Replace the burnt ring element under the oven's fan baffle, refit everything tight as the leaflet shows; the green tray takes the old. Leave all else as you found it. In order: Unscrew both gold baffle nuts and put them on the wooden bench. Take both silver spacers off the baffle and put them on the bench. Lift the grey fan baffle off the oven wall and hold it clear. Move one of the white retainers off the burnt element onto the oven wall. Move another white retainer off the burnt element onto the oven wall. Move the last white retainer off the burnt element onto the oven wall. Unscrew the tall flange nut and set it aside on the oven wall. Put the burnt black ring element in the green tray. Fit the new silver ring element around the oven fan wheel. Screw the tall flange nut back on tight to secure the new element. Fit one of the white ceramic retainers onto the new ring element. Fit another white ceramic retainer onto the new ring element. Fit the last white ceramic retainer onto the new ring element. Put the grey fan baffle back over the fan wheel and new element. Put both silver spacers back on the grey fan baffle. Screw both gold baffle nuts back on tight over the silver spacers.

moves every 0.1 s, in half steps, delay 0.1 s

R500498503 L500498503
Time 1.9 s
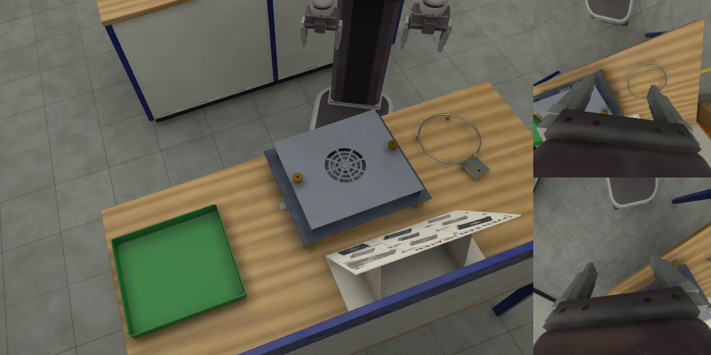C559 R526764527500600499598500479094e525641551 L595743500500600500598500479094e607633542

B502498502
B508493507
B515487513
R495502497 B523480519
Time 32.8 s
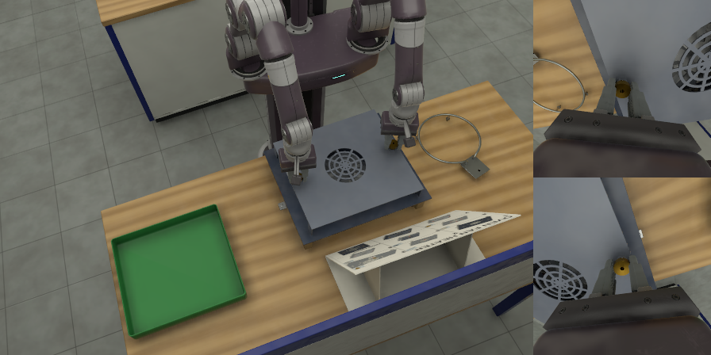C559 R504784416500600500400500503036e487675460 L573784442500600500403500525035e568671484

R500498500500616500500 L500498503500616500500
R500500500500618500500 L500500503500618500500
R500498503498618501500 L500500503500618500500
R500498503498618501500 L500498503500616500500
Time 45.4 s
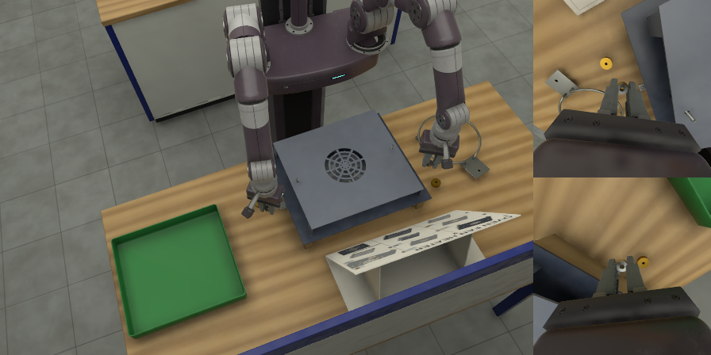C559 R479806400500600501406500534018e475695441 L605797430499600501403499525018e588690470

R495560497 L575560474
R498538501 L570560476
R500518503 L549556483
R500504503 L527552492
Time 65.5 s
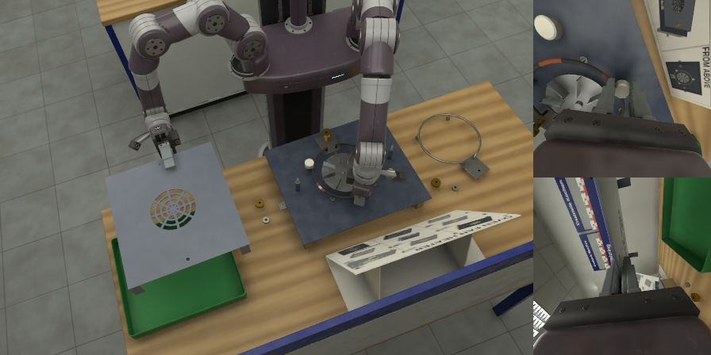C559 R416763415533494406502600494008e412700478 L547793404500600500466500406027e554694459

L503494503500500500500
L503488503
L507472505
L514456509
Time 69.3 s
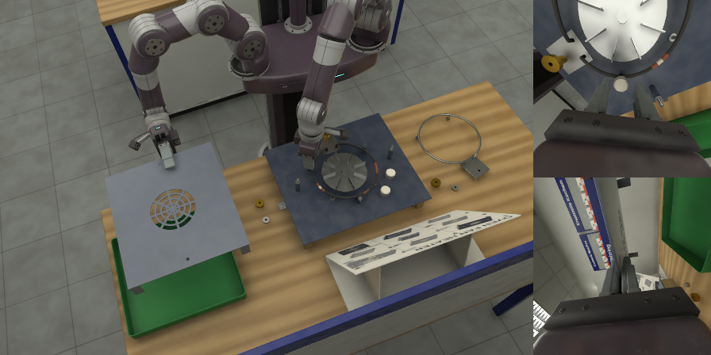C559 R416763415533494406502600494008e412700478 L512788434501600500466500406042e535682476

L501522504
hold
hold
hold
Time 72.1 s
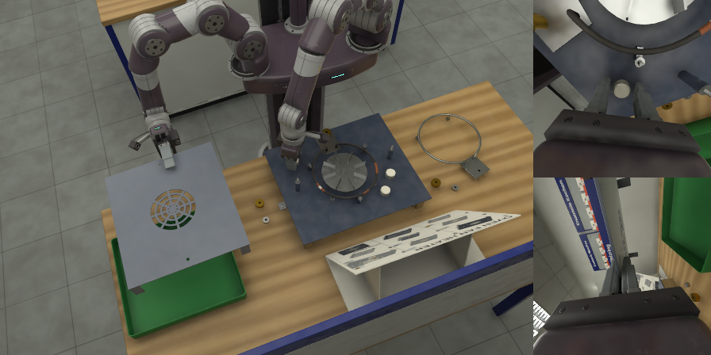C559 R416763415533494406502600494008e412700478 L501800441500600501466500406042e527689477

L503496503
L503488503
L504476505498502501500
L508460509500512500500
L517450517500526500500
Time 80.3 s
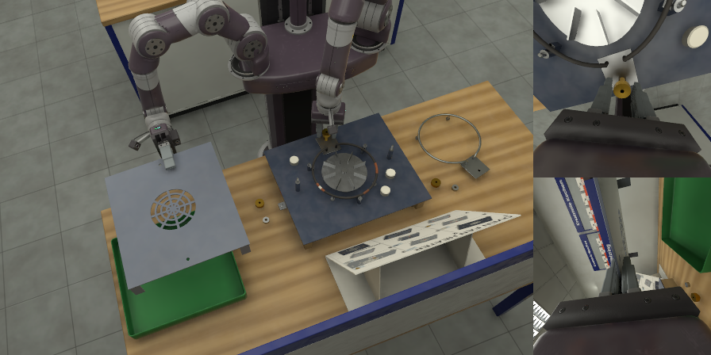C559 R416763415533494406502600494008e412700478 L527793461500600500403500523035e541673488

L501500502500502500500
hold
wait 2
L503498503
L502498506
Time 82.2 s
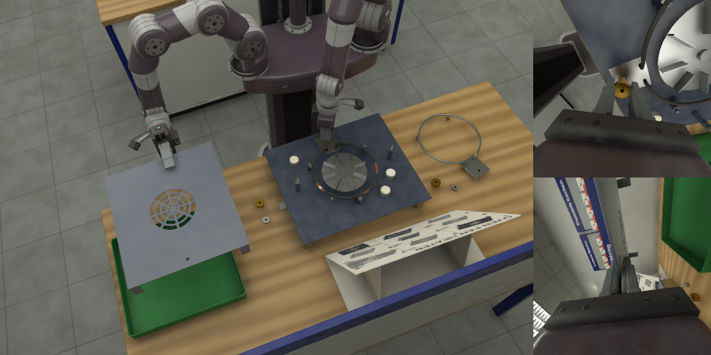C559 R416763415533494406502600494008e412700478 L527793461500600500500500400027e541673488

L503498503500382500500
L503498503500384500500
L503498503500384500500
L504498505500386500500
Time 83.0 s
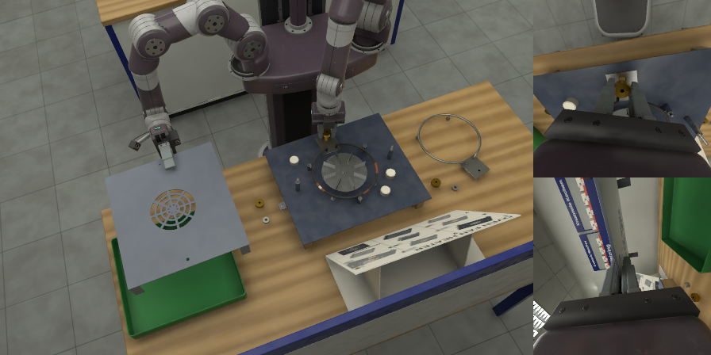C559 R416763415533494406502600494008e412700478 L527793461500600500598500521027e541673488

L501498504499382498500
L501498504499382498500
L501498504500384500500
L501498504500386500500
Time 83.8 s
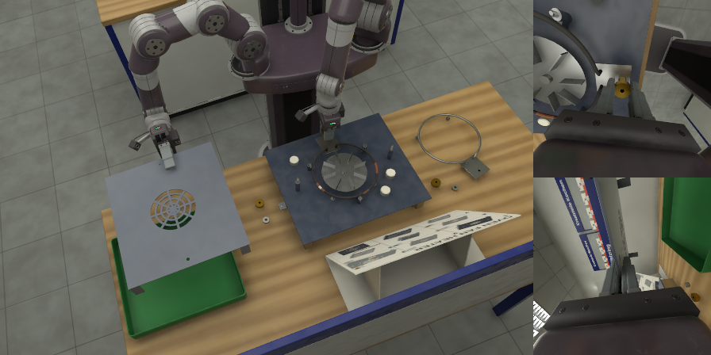C559 R416763415533494406502600494008e412700478 L527793462500600500459500591027e541673488

L501500502500432500500
hold
hold
hold
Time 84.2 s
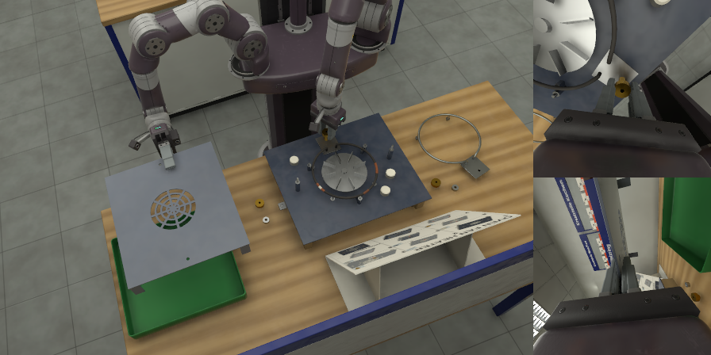C559 R416763415533494406502600494008e412700478 L527793462500600501426500567027e541673488

L501500502500550500510
L501500502498600501508
L503498503498616501500
L503498503500616500500
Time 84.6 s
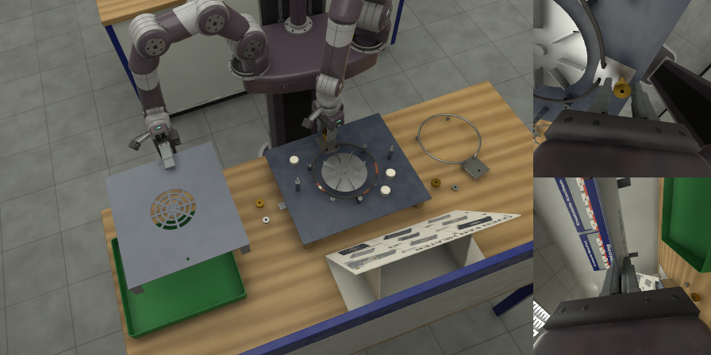C559 R416763415533494406502600494008e412700478 L527793461500600500465500594035e541673488

L503498503500616500500
L503498503500616500500
L503498503500614500500
L501498502501618502500
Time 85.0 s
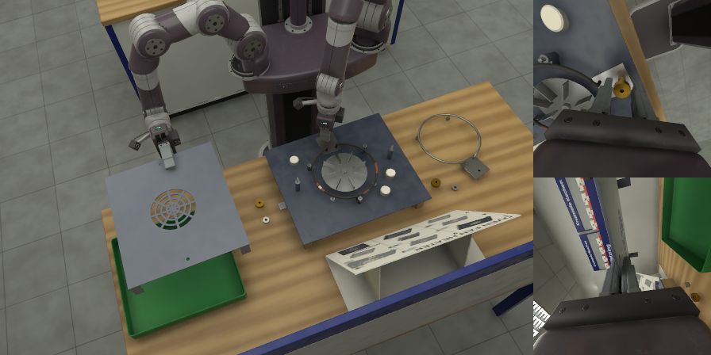C559 R416763415533494406502600494008e412700478 L527793462500600500551500586035e541673488

L501500502501618502500
L501500502500616500500
L503498503500616500500
L501498504500616500500
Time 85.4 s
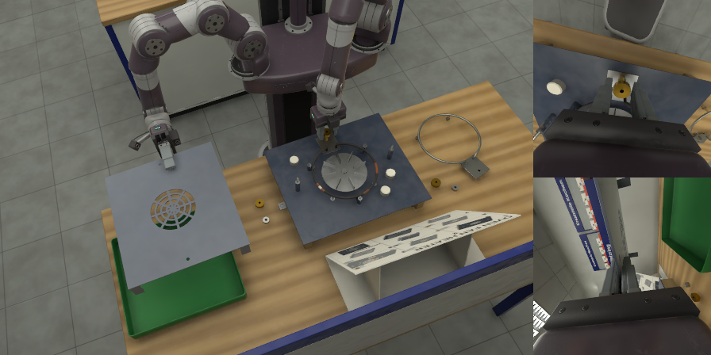C559 R416763415533494406502600494008e412700478 L527793461500600500599500514035e541673488

L503498503500616500500
L501498502500616500500
L501498502500616500500
L501500502500618500500
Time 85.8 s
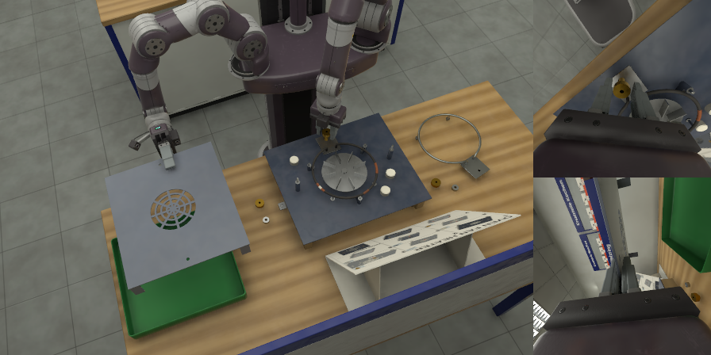C559 R416763415533494406502600494008e412700478 L527793461500600500574500432035e541673488

L503500503500616500500
L503498503500616500500
L503498503500616500500
L501498502500618503500
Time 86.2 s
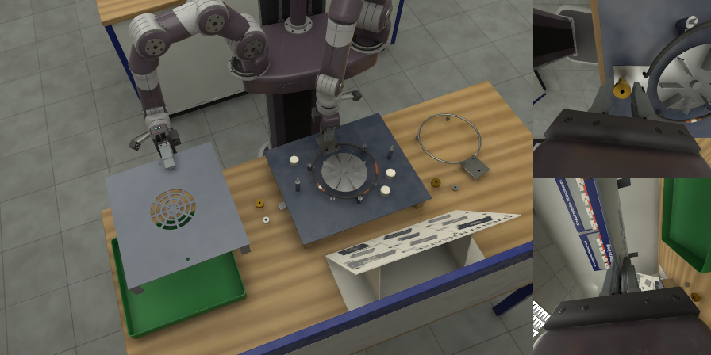C559 R416763415533494406502600494008e412700478 L527793462500600500505500400035e541673488

L501498502500616503500
L503498503500616500500
L503498503500616500500
L501500502498614501500
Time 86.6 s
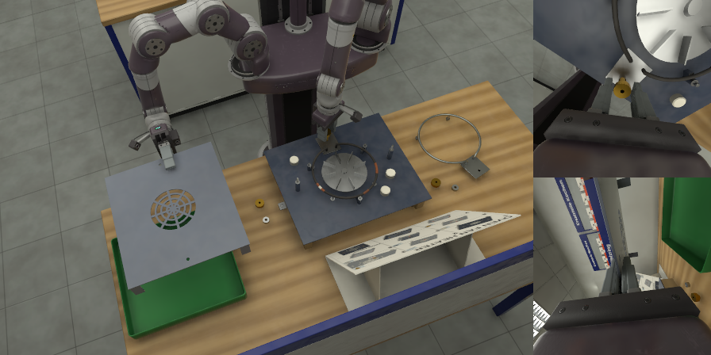C559 R416763415533494406502600494008e412700478 L527793462500600501418500443035e541673488

L501500502498616501500
L503498503500606500500
L503498503500566500500
hold
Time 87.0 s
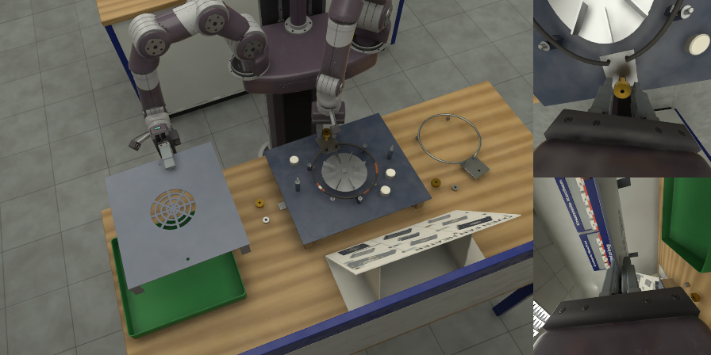C559 R416763415533494406502600494008e412700478 L527793462500600500402500520035e541673488

hold
L501498502500500500500
hold
L501498504498492501465
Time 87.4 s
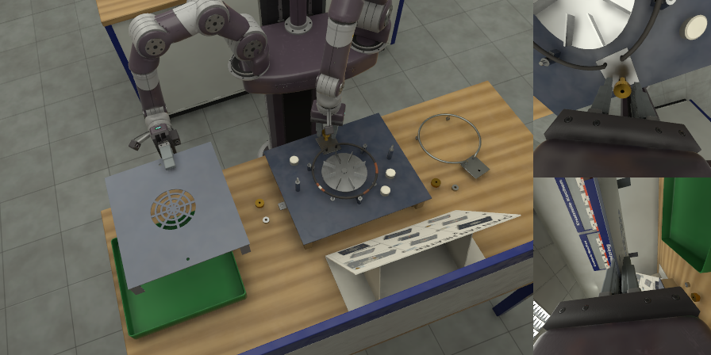C559 R416763415533494406502600494008e412700478 L527793461500600500403500524035e541673488

L501498504498450501500
L503498503500406500500
L503498503500386500500
L503498503500384500500
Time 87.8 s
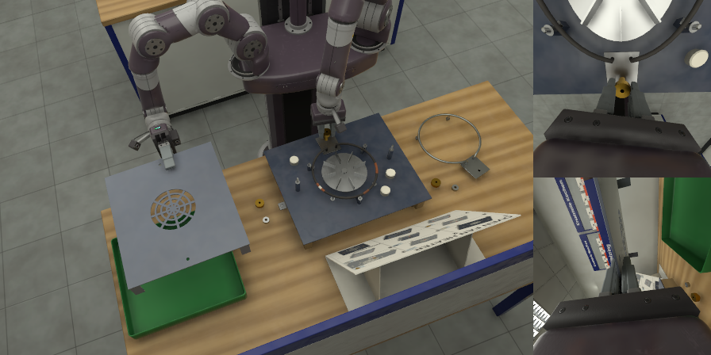C559 R416763415533494406502600494008e412700478 L527793462500600500406500466025e541673488

L503498503500382500500
L503498503500384500500
L503498503500384500500
L503498503500382500500
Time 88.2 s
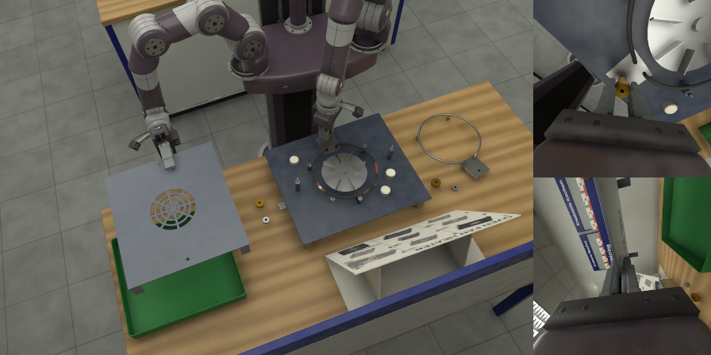C559 R416763415533494406502600494008e412700478 L527793461500600500468500405025e541673488

L503498503500384500500
L503498503500386500500
L503498503500386500500
L503498503500384500500
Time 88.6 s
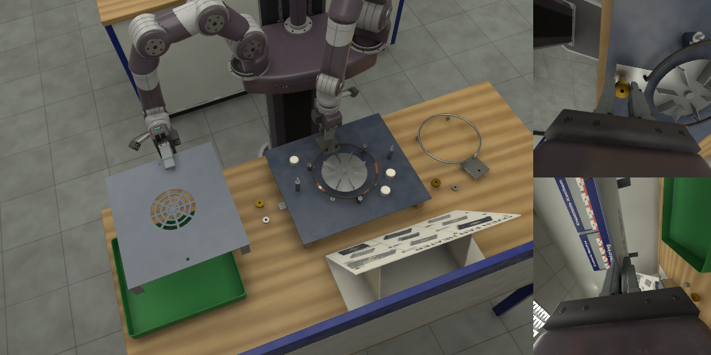C559 R416763415533494406502600494008e412700478 L527793461500600500553500415025e541673488

L503498503500382500500
L503498503500384500500
L503498503500384500500
L503498503500384500500
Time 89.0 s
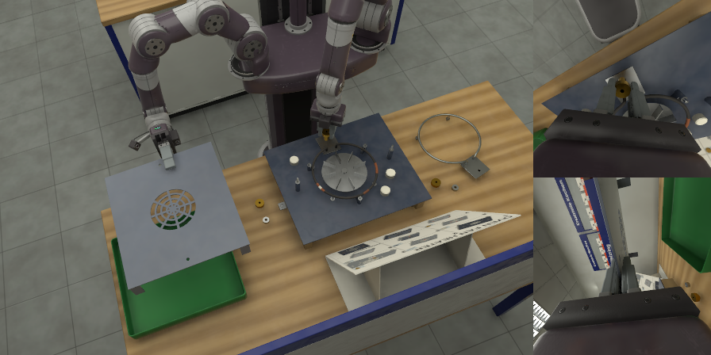C559 R416763415533494406502600494008e412700478 L527793461500600500599500489025e541673488

L503498503500384500500
L503498503500384500500
L503498503500384500500
L501498504500386500500
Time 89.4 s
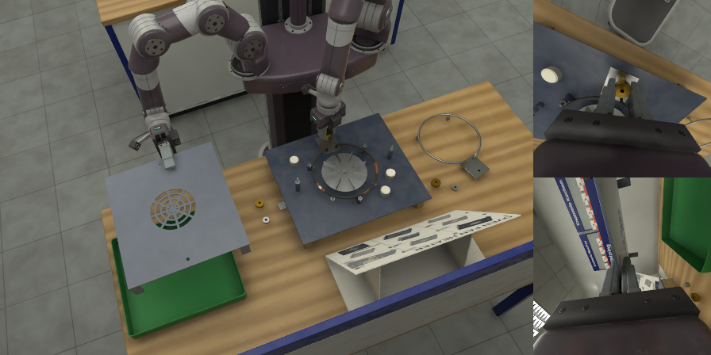C559 R416763415533494406502600494008e412700478 L527793461500600500571500570025e541673488

L501498504500384500500
L501498504500386500500
L501498504500384500500
L503498503500384500500
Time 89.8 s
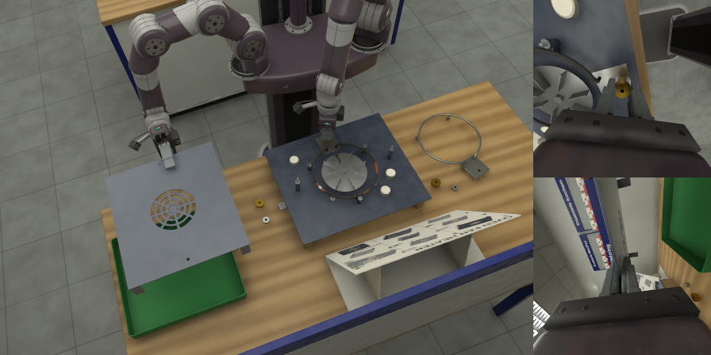C559 R416763415533494406502600494008e412700478 L527793461500600500490500599025e541673488

L503498503500386500500
L503498503500392500500
L503498503500434500500
L501498502500478500500
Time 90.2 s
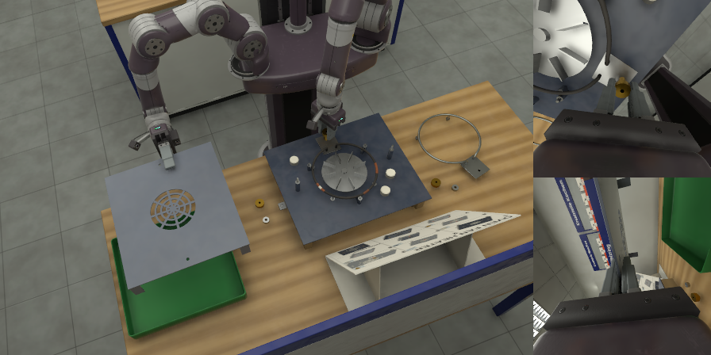C559 R416763415533494406502600494008e412700478 L527793462500600500427500568025e542673488

hold
hold
L503498503500550500510
L503498503500600500500
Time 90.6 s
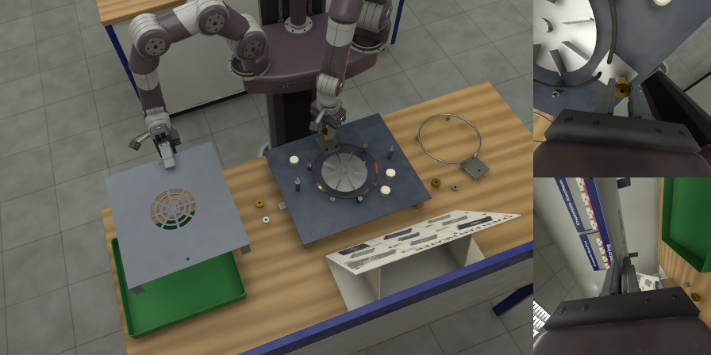C559 R416763415533494406502600494008e412700478 L527793462500600500436500577031e541673488

L501498502500616500500
L501500502500614500500
L503500503500616500500
L503498503501618502500
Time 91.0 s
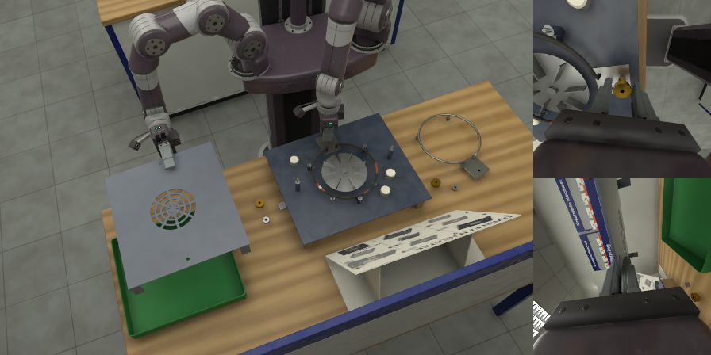C559 R416763415533494406502600494008e412700478 L527793462500600500520500598035e541673488

L501498502501618502500
L501498502500616500500
L503498503500614500500
L503498503500616500500
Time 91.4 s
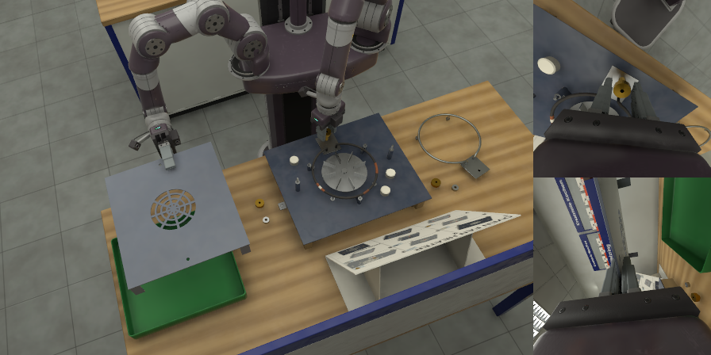C559 R416763415533494406502600494008e412700478 L527793461500600500589500546035e541673488

L503500503500616500500
L500500503500616500500e501502504
L501498502500616500500
L503498503500614500500
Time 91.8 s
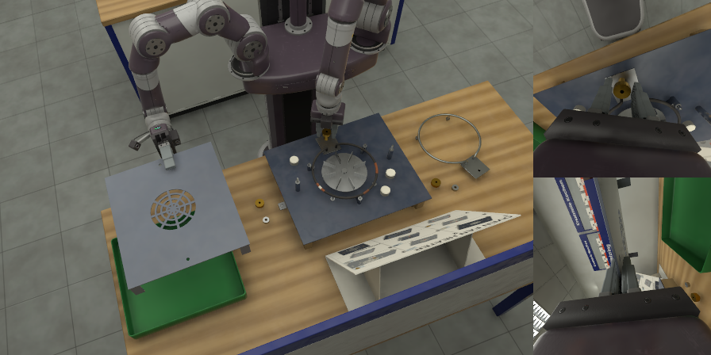C559 R416763415533494406502600495008e413700478 L527793461500600500591500459035e542673489

L503498503500616500500
L501498502500616500500
L501498502500616500500
L501500502500616500500
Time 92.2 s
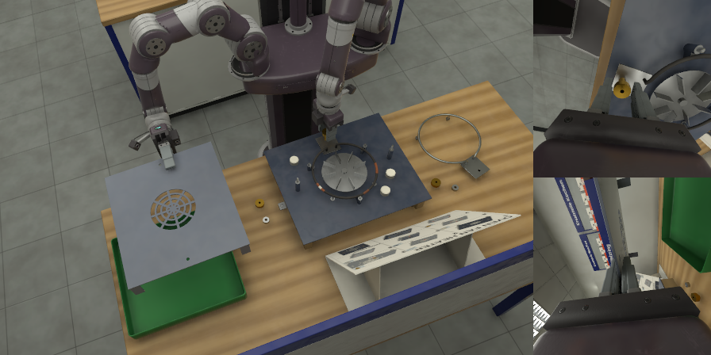C559 R416763415533494406502600494008e413700478 L527793461500600500537500407035e542673489

L503500503500616500500
L503498503500616500500
L503498503500616500500
L501498502501616502500
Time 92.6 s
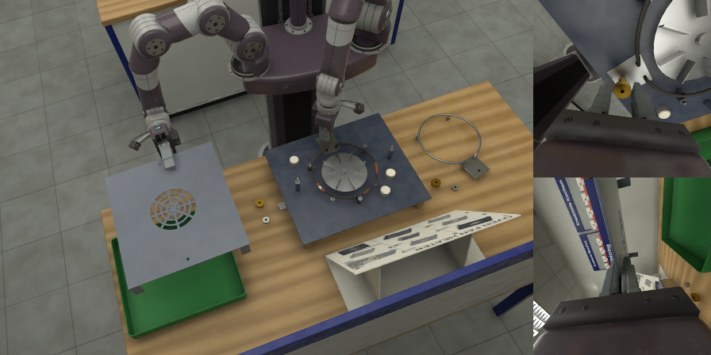C559 R416763415533494406502600494008e413700478 L527793462500600500441500419035e542673488

L501498502501616502500
L503498503498608501500
L503500503498566501500
L503500503500522500500
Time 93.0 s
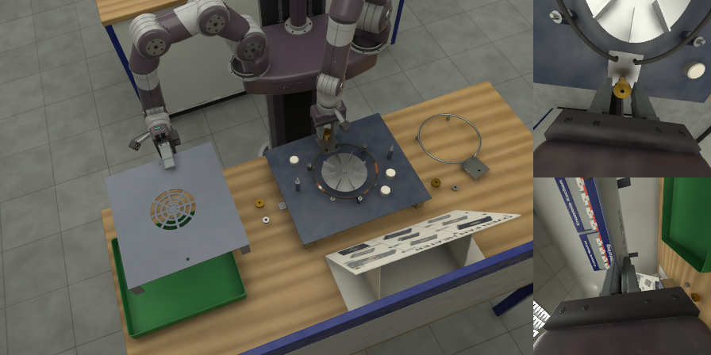C559 R416763415533494406502600494008e413700478 L527793462500600500402500480035e542673488

L501498502
hold
L503498503500492500465
L503498503500450500500
